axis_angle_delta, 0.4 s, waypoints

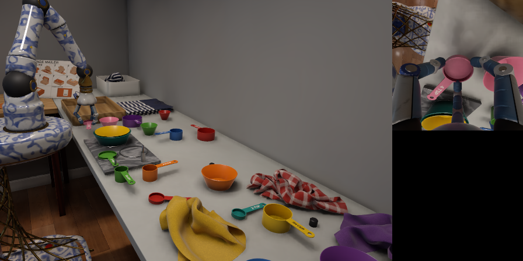R 331 170 63, 0 1 -100, 100 -7 0, 53, tips 0 -33 146, 30 17 146, -31 18 146. Base. Camera 74 -1265 503, 50 80 -33, 85 -52 4

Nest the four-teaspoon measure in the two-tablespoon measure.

position: 0.0 -9.5 5.0; rotation: -0.59 0.54 -0.61 1.4; gripper: 3.8; thumb: 0.0 1.1 -0.3; index: -1.3 -0.8 -0.5; middle: 1.4 -0.9 -0.5
base: 0.0 0.0 0.0
